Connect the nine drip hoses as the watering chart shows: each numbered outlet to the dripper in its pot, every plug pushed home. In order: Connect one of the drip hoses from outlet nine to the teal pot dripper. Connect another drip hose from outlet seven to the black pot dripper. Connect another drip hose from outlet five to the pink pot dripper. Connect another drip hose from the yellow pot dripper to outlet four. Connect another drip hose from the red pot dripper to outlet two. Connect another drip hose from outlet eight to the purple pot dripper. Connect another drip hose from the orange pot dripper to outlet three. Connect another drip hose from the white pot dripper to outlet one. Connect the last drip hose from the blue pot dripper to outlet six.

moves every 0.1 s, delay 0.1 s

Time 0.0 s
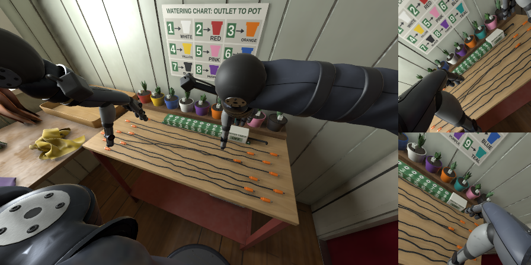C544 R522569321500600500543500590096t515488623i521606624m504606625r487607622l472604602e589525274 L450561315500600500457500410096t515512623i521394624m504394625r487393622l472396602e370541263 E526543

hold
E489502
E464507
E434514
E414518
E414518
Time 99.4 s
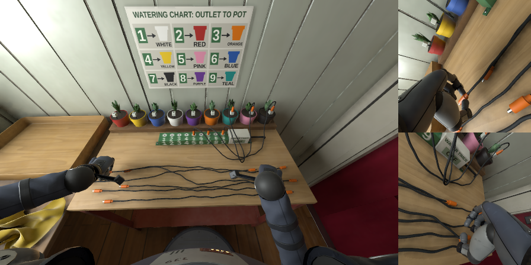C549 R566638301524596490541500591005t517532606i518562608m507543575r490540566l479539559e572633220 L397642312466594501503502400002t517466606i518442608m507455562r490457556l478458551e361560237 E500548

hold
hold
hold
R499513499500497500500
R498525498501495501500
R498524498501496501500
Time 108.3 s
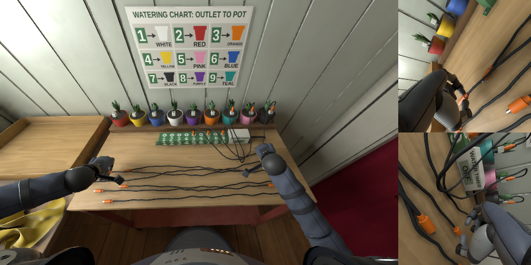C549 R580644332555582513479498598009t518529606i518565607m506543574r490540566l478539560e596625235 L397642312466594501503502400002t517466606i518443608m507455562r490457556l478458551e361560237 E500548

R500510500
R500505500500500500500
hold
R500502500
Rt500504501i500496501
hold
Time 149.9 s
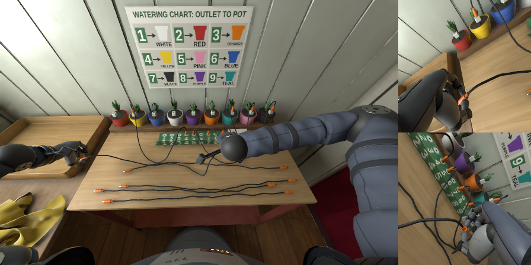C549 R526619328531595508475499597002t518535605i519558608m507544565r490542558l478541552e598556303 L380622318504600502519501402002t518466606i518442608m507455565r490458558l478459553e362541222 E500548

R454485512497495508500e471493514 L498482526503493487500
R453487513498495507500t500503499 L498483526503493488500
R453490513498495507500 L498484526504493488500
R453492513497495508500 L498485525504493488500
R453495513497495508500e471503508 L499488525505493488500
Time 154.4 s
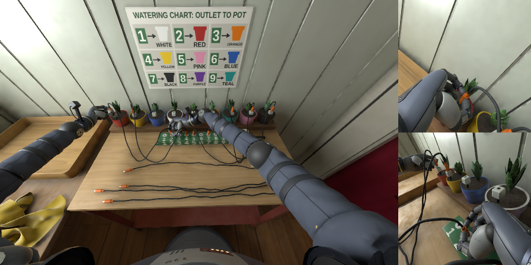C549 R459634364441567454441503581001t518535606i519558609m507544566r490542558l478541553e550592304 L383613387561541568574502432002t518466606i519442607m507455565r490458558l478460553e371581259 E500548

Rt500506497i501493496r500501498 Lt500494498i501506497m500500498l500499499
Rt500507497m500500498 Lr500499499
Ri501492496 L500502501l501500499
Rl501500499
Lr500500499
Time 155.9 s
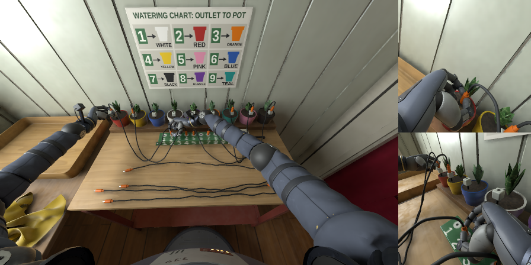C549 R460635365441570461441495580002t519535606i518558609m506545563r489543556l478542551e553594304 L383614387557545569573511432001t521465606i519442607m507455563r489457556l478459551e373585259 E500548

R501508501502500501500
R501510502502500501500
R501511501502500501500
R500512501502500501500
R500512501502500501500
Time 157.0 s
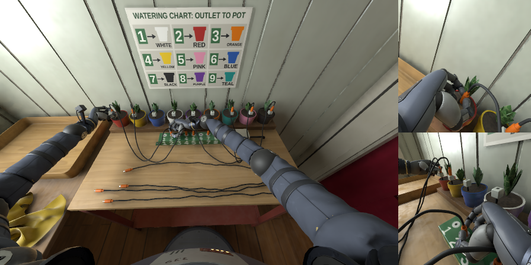C549 R459636366436569467442484580001t522535606i518558608m507545563r489543556l478542551e553598301 L383616387556545569573513433001t521465606i519442607m507455563r489457556l478459551e373587259 E500548

R500505500t498515492i503486492m500499503r500500502l501500501 L500505501t499495497i501506497
R500501500499500500500t497503499i501498497m500498507r501497504l501499503 L500502500500500500500t500501500i500499500
R500500500t496495501i499506500m500500508r501498508l501497506 L500501500t500502500i500498500
Rt496494501i499507500m500498505l501498507e502498501 L500501500t500503500i500496500
Rt497493502i499507501m500499504l500499505 Lt500504500i500496500
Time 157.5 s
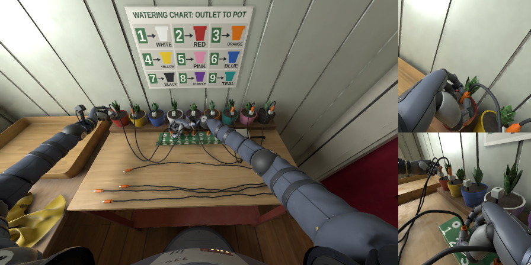C549 R460636365436569467442484580002t520534606i518559607m507544569r490540561l479540554e555598301 L383615386556546569573513433003t521466607i519441607m507455563r489457556l478459551e373587258 E500548

R501498501t499497500i500503500m500499503r500500502 L499499499t498505500i499495500m500501505r500502504l501501504
R502491500t500500499m500501503l500500501 L495497494t498502500m500502507r500501504l500501503
R503484499501500500500i500499500 L491495490499501501500t497501500m500502507r500502507l501502506
R503482499501500499500 L491494490497502501500m500500506l500500503
R504483500501500498500 L493493491497503501500t499500500r500501505l500499503
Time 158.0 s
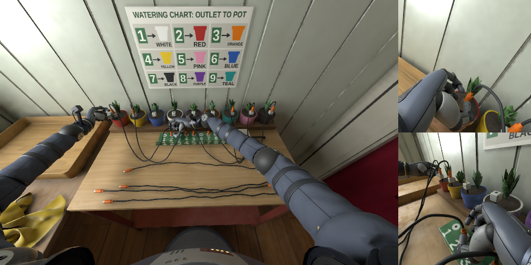C549 R461633365436570467442484580010t517529607i518565608m507544574r491540565l479539559e557597301 L381615384556546569572513432009t519471606i518435607m507458569r490459561l478460555e372584256 E500548

R505484500501501498500 L493494491496503502500m499499503r500500502l501500502
R505484500 L492495491496503502500r500500502l501500501e493473498
R505483499501501498500e513488505 L492494490496503502500l501501501e494478497
R508472496502503493500 L494492486493505505500
R512461491502507488500 L499490482490507508500l500501501
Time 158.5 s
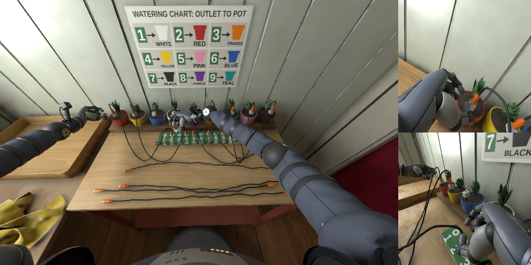C549 R463623365438572470442484580010t518529606i518565608m507544574r491540565l479539559e564592304 L377611379558553562569510428010t518471606i518435608m506457574r490460566l479460558e366568254 E500548

R524466486503509486500 L507492478488509510500
R537477483504509486500 L511494476489508511500
R545487483504508487500 L516496476490508512500
R548493483503507488500 L518497477490508513500
R548496484503507489500 L519499476490507513500
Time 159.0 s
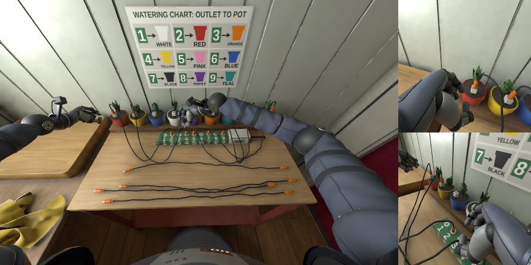C549 R479609358454588484452491587010t518529606i518565608m507544574r491540565l479539559e584575306 L380609366553574542556507417010t518471606i518435608m506457574r490460566l478461559e363561247 E500548

R548498484503506489500e536487484 L519500476491507513500
R548500484503506489500e536486482 L520501476492507514500
R549501484502506490500 L521502476492508514500
R549503484502506490500 L521504476493508514500
R548503485502506489500 L521505476493507514500
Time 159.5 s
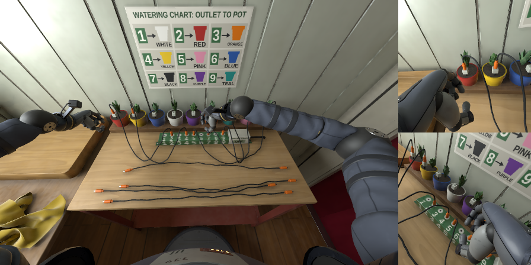C549 R507608350471596495462493592010t518529606i518565608m507544574r491540565l479539559e605569297 L390610352535591521542505410010t518471606i518435608m506457574r490460566l478461559e362557242 E500548

R548505484502506489500 L521507476493507514500
R548505484502506489500 L521509476494508515500
R547507484501505489500e524492474 L521511476495508515500
R547508485501505490500e522491473 L521512476495508515500
R547509485502506490500e521493471 L521513476495508515500
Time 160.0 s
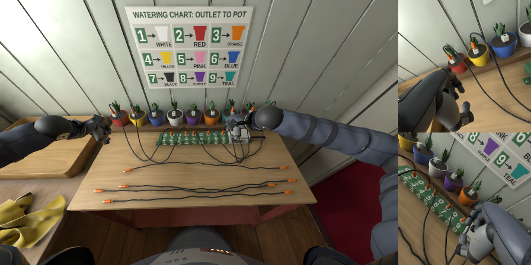C549 R535611342491600503472495596010t518529606i518565608m507544574r491540565l479539559e620565283 L401614338510599507528504404010t518471606i518435608m506457574r490460566l478461559e362557242 E500548

R547510485501506489500e519495471 L520515476495507515500
R547512485501506489500e517496470 L520517476496507516500
R546513485501506489500e516495470 L521519476497508516500
R546514485500505490500 L520521476497508515500
R545514485500505490500 L518524478498507514500
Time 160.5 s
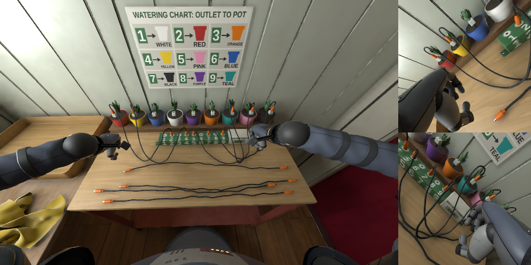C549 R562617334511599506483496598010t518529606i518565608m507544574r491540565l479539559e631562266 L411623324480598500512503401010t518471606i518435608m506457574r490460566l478461559e363562247 E500548

R545516485501506489500 L514524484499505510500
R544517486500506490500 L509523490499503506500
R542519487500505491500 L504515495499501503500
R539521487500504491500
R529522490500503493500
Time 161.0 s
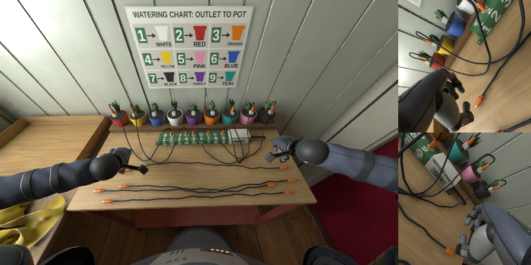C549 R587626326530595504492498600010t518529606i518565608m507544574r491540565l479539559e636559250 L417634317464593500504502400010t518471606i518435608m506457574r490460566l478461559e366570253 E500548

R518521494500502495500
R509514497
hold
L500500500
hold
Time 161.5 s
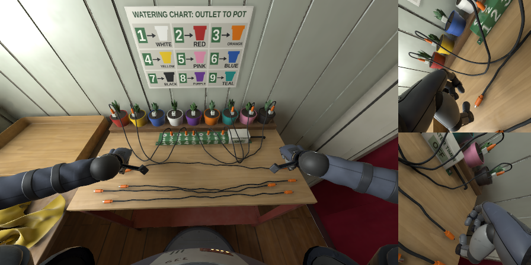C549 R597634323537593503495498600010t518529606i518565608m507544574r491540565l479539559e637560246 L417634317464593500504501400010t518471606i518435608m506457574r490460566l478461559e366570253 E500548

R500500500
R502506500500500495500 L499506501500495503500
R503513500500500489500 L497513501500489505500e510513518
R504519500500500487500 L496518501499487506500
R504521500501500487500 L496520502499487507500
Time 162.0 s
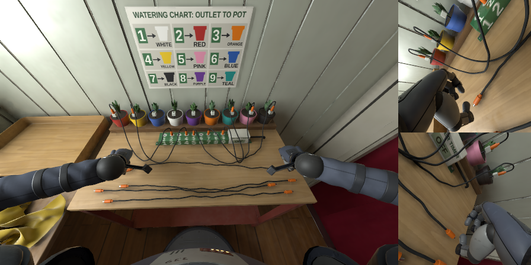C549 R598637323545589503495499600010t518529606i518565608m507544574r491540565l479539559e636562249 L416637317461592497512502401010t518471606i518435608m506457574r490460566l478461559e368573258 E500548

R503521499501499490500 L498522500499489506500
R502519499500499493500 L499521500499493504500
R501516499e496506510 L499516500
R500511499 L500510500500499500500
R500505500 L500505499
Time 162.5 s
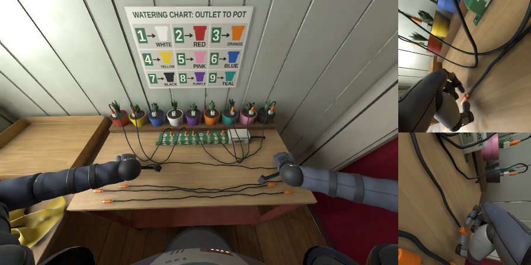C549 R600647322559581504494499600010t518529606i518565608m507544574r491540565l479539559e633569256 L415647317454588488528502404010t518471606i518435608m506457574r490460566l478461559e374582264 E500548

L500503499
R500502499500500500500
Rt500502500i500497500 Lt500497501i500503501
Rt500504500i500495500 Lt500496501i500504501
hold
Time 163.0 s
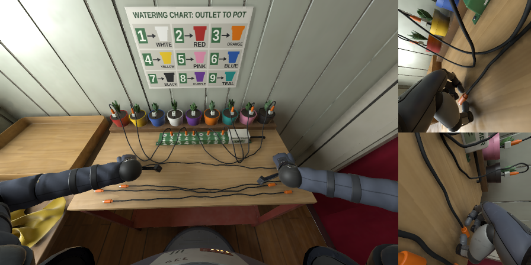C549 R600648323559581505494498600009t517530606i518565608m507544574r491540565l479539559e633569257 L415649317455588488529502404009t517470606i518435607m506457574r490460566l478461559e374583264 E500548

Ri501495500 Lt501497500i501505500
Rt500502500i500495500 L500503499i501505500
R500502499 Li501505500
Ri500500501 Lt500498500i500504500
R500502499t501501499i501497499m500500499 Lt501501500i500501500
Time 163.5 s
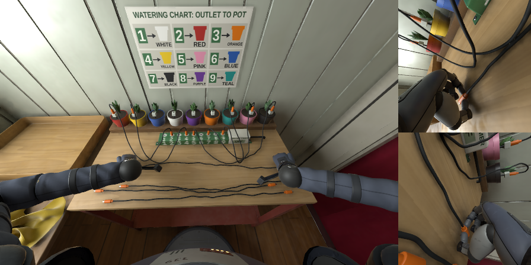C549 R600648323559581505494498600002t517534606i518559608m507544574r491540565l479539559e633569257 L415648317455588489529502404002t517466606i518440607m506457574r490460566l478461559e374583264 E500548

Rt501505497i501493497m500500497r499500497l500500498 Lt501497498i501504498m500500498r500499498l501500498
Rt501509495i502490494l501500497 Lt502493496i502508496m501500497r500500497
R500501499i502491495m500500497r500500497 L500502499t501492496i501509496m501500497l501499497
R499496497t501510495i502490495m500500497r500500497l501501497 L501495496t501491496i501509496m500500497r500500497
R498489494m500500497 L503488491m500500497r500500497l501499498
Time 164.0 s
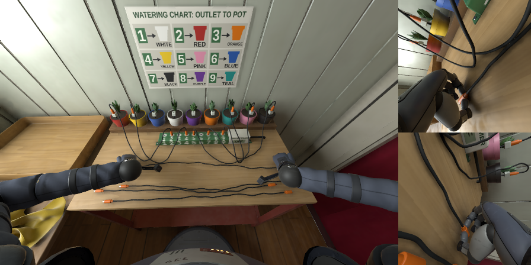C549 R600648323559581505494498600001t517534605i519558607m507544571r490540563l479539557e633569257 L415649317455588488529502404001t517465605i519441606m507457571r490460563l479461557e374582264 E500548

R497484490t501507497i501492497m500500497r500500497l500500498 L505484485t501494497i501507497m500500497r500500497l500500498
R495484486t500504498i500495498m500500497r500501497l500500498 L506485480t501497499i501504499m500500497r500500497l500500498
R496490489m500500497l500500498 L504491485m500500497l500500498
Rm500500497r500501498l500501498 L501497495t500496498m500500497r500499497l500499498
Rm500500497r500501498 Lm500500497l500499498
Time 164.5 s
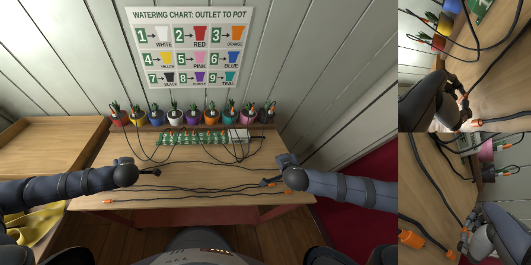C549 R598642317559581505494498600002t517534606i518558608m507544566r490541558l479540553e635566254 L417642310455588488529502404001t518465606i519442607m507457566r490460559l478460553e373581263 E500548

R500500501 Lt500495498i500505498m500499498
Rm500501498r500501499l500501499 Lr500499499l500499499
Lm500499499
hold
R499500498501500500500 L500500500r500499499
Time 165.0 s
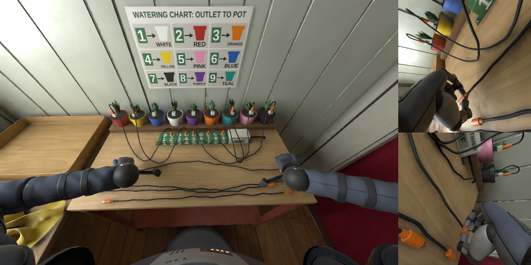C549 R598642317559581505494498600002t517534606i518558608m507545563r490542556l478541551e635566253 L417642310455588488529502404001t518465606i518442608m507456563r490459557l478458551e373581262 E500548

R498498494504500499500
R495496485506500498500
R491494474506501496500
R489495465507502495500
R487497460509502494500t501505498i501494497r499501499
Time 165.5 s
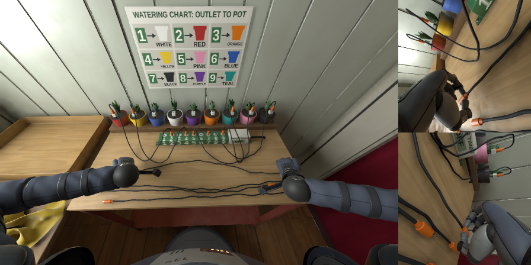C549 R596640311561578510494491599002t517534606i518558608m507545562r490542556l478541551e635567252 L417642309455588488529502404002t518465606i518442608m507455563r490458556l478458551e373581262 E500548

R486501458511502493500t501506497i501493496
R486505459513502493500t501508497i502492496e488532510
R487507467513502495500t501509496i502492495e487535503
R491508478510501497500t501510495i502491494e491533484
R495508484507501497500i501490494e494528472
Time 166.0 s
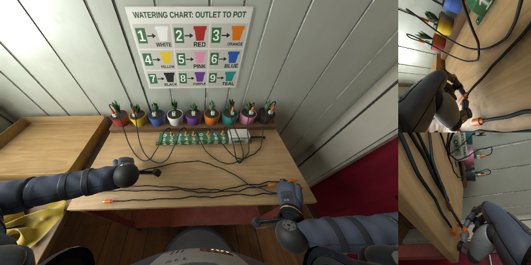C549 R589640290569568524496470595002t518534606i519558608m507545562r490543556l478541551e631581253 L417642309455588488529502404002t518465606i518442608m507455563r490458556l478458551e373581262 E500548

R497507486506502497500t501507497i501493496e494524471
R497509489506501498500t500504498i501496498e493519479
R497513493505501498500e492517486
R497510497503501499500e494512492
R499504498501500499500
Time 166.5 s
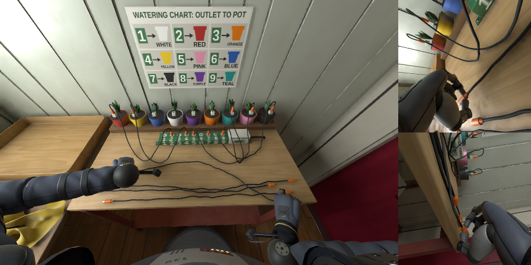C549 R587645284573561530497459591002t518534606i519558608m507545562r490543556l478541551e627594240 L417642310455588488529502404002t518465606i518442608m507455563r490458556l478458551e373581262 E500548

R500501499
hold
hold
hold
R500503502t500503499
R500505503t500502499i501497498m500500501r500500501e499503497
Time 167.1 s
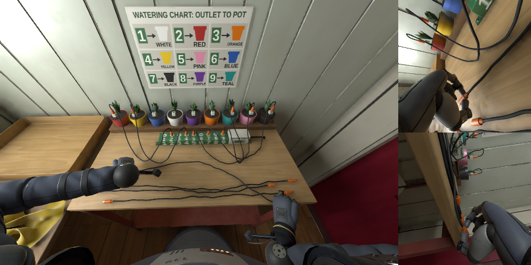C549 R587646283573560531496458591002t518534606i519558608m507545562r490543556l478541551e626595239 L417642309455588488529502404002t518465606i518442608m507455563r490458556l478458551e373581262 E500548

R500504502i500498498m500500502r500499502l501500501e499503494
R500503501t500501499i500498499m500499504r500499503l501499502e499502494
R499503501l501499502e499502495
R499503501m500499503r500500502l500499502e499502496
Re500502497
